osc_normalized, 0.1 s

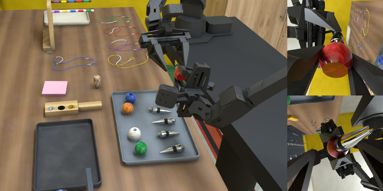R 336 24 195, -5 89 -45, -99 -9 -6, 56. L 335 51 188, 4 -100 -1, 21 2 -98, 31. Camera 699 801 694, -27 -77 -58, -95 30 6

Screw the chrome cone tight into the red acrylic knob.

[0.002, -0.010, -0.009, 0.136, -0.068, 0.025, -0.68, 0.001, 0.000, 0.002, -0.015, 0.339, 0.005, 0.20]
